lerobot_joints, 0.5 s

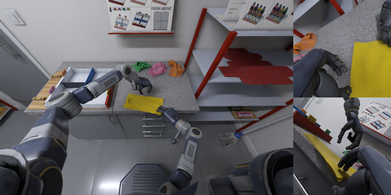R joints 81 -23 -47 90 69 -69 -103, 463 -93 0, 54 43 -72, 56 44 70, 41, tips 15 20 124, 24 76 125, 6 76 125, -10 40 66, -21 40 59. L joints 18 68 -79 57 89 -56 -40, 595 10 67, 0 0 -100, -36 93 0, 30, tips 15 -25 125, 23 -69 126, 6 -70 126, -10 -40 66, -21 -39 60. Torso joints 652. Base. Head 0 52. Camera 109 1 636, 61 0 -79, 0 -100 0
{"right_j1.pos": 81.3, "right_j2.pos": -22.7, "right_j3.pos": -47.2, "right_j4.pos": 89.9, "right_j5.pos": 69.4, "right_j6.pos": -68.7, "right_j7.pos": -102.9, "right_grip.pos": 43, "right_thumb_x.pos": 15.2, "right_thumb_y.pos": 19.6, "right_thumb_z.pos": 124.3, "right_index_x.pos": 23.7, "right_index_y.pos": 75.7, "right_index_z.pos": 125.3, "right_middle_x.pos": 6.0, "right_middle_y.pos": 75.7, "right_middle_z.pos": 125.2, "right_ring_x.pos": -9.5, "right_ring_y.pos": 39.9, "right_ring_z.pos": 65.7, "right_little_x.pos": -20.8, "right_little_y.pos": 39.5, "right_little_z.pos": 59.1, "left_j1.pos": 18.5, "left_j2.pos": 68.0, "left_j3.pos": -79.4, "left_j4.pos": 56.7, "left_j5.pos": 88.6, "left_j6.pos": -55.7, "left_j7.pos": -39.9, "left_grip.pos": 31, "left_thumb_x.pos": 14.7, "left_thumb_y.pos": -24.6, "left_thumb_z.pos": 124.5, "left_index_x.pos": 23.3, "left_index_y.pos": -68.7, "left_index_z.pos": 125.5, "left_middle_x.pos": 6.3, "left_middle_y.pos": -69.7, "left_middle_z.pos": 125.6, "left_ring_x.pos": -9.9, "left_ring_y.pos": -40.2, "left_ring_z.pos": 66.3, "left_little_x.pos": -20.9, "left_little_y.pos": -39.1, "left_little_z.pos": 59.9, "t1.pos": 651.8, "forward.pos": 0.0, "left.pos": 0.0, "turn_left.pos": 0.0, "pan.pos": 0.0, "tilt.pos": 52.0}

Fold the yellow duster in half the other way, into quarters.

{"right_j1.pos": 82.2, "right_j2.pos": -22.7, "right_j3.pos": -46.3, "right_j4.pos": 86.8, "right_j5.pos": 74.3, "right_j6.pos": -69.9, "right_j7.pos": -107.9, "right_grip.pos": 44, "right_thumb_x.pos": 15.2, "right_thumb_y.pos": 18.7, "right_thumb_z.pos": 124.3, "right_index_x.pos": 23.7, "right_index_y.pos": 75.4, "right_index_z.pos": 125.3, "right_middle_x.pos": 6.0, "right_middle_y.pos": 75.3, "right_middle_z.pos": 125.1, "right_ring_x.pos": -9.5, "right_ring_y.pos": 39.9, "right_ring_z.pos": 65.7, "right_little_x.pos": -21.5, "right_little_y.pos": 39.5, "right_little_z.pos": 58.3, "left_j1.pos": 15.6, "left_j2.pos": 68.2, "left_j3.pos": -78.3, "left_j4.pos": 53.7, "left_j5.pos": 90.4, "left_j6.pos": -56.9, "left_j7.pos": -44.1, "left_grip.pos": 31, "left_thumb_x.pos": 14.8, "left_thumb_y.pos": -24.3, "left_thumb_z.pos": 124.6, "left_index_x.pos": 23.3, "left_index_y.pos": -68.0, "left_index_z.pos": 125.5, "left_middle_x.pos": 6.3, "left_middle_y.pos": -69.8, "left_middle_z.pos": 125.6, "left_ring_x.pos": -10.0, "left_ring_y.pos": -40.1, "left_ring_z.pos": 66.6, "left_little_x.pos": -20.6, "left_little_y.pos": -39.1, "left_little_z.pos": 60.1, "t1.pos": 652.2, "forward.pos": -0.2, "left.pos": 0.1, "turn_left.pos": 0.0, "pan.pos": -0.1, "tilt.pos": 52.0}
